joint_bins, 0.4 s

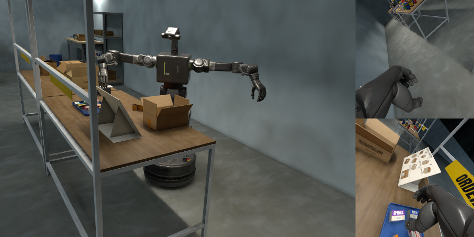R joints 29 96 -24 101 109 -50 -21, 440 -459 982, 8 3 -100, 90 42 8, 60, tips 15 10 124, 21 84 126, 4 84 125, -12 85 122, -28 87 110. L joints 51 91 -40 76 75 -68 28, 407 693 981, -6 -5 -100, -76 -64 7, 40, tips 15 -19 124, 21 -74 126, 4 -75 125, -13 -75 121, -27 -77 109. Torso joints 260. Base. Camera 2499 445 1491, -93 -15 -32, -17 98 5

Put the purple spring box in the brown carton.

128 119 131 122 129 119 112 160 128 128 128 128 128 128 128 128 128 128 128 128 128 128 128 128 128 128 128 128 128 128 107 128 128 128 128 128 128 128 128 128 128 128 128 128 128 128 128 128 128 128
